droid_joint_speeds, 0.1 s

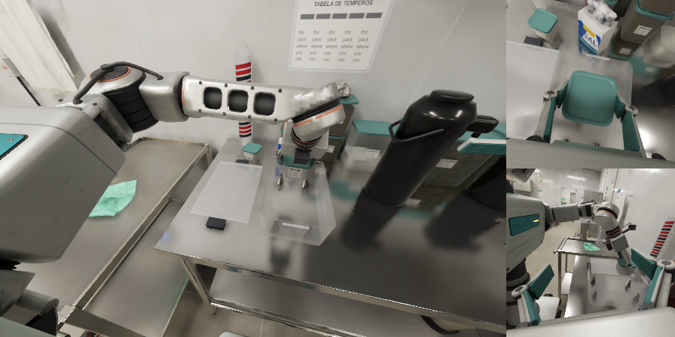R joints 26 35 28 123 -88 112 -83, 385 -272 316, 7 100 -7, 94 -4 34, 144. L joints 109 8 -93 98 -144 106 57, 603 -29 171, 58 0 -82, -1 -100 0, 80. Torso joints 248. Camera 150 17 486, 77 16 -62, 20 -98 0

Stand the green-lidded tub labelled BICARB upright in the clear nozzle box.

[-0.01, 0.00, 0.01, 0.00, 0.00, 0.00, -0.01, 0.00, -0.03, -0.05, -0.04, 0.03, -0.03, 0.00, 0.09, 0.51, 0.000]
